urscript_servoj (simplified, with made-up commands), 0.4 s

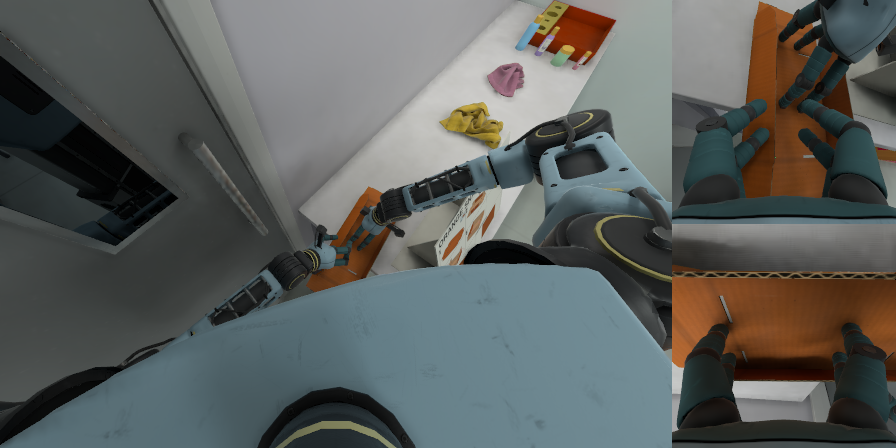R joints 68 53 -124 108 39 -37 -49, 361 -198 18, 20 18 -96, -68 73 -1, 112, tips 19 -66 131, 19 68 131, -19 66 131, -19 -66 131. L joints 6 23 -64 102 18 -35 112, 313 -96 59, 30 -68 -67, -71 -63 32, 35, tips 19 26 131, 19 -26 131, -19 -25 131, -19 25 131. Torso joints 840. Base. Head -17 66. Camera 108 -18 717, 39 -12 -91, -30 -95 0
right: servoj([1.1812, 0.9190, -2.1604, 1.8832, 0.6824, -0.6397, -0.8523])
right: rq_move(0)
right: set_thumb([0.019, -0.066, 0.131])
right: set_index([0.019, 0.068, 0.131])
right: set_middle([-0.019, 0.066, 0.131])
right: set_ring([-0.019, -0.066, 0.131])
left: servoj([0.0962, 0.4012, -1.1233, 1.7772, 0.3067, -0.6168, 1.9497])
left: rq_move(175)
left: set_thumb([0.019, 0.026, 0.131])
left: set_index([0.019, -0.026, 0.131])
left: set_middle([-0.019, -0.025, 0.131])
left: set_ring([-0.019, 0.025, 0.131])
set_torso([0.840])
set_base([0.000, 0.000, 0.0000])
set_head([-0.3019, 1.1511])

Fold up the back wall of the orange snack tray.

right: servoj([1.1494, 0.9097, -2.1481, 1.8634, 0.6269, -0.6390, -0.8104])
right: rq_move(19)
right: set_thumb([0.020, -0.063, 0.132])
right: set_index([0.019, 0.054, 0.135])
left: servoj([0.0775, 0.3683, -1.1304, 1.7308, 0.2841, -0.5940, 1.9472])
left: set_thumb([0.019, 0.025, 0.131])
left: set_middle([-0.019, -0.018, 0.130])
set_torso([0.839])
set_base([0.000, 0.000, 0.0004])
set_head([-0.3000, 1.1490])
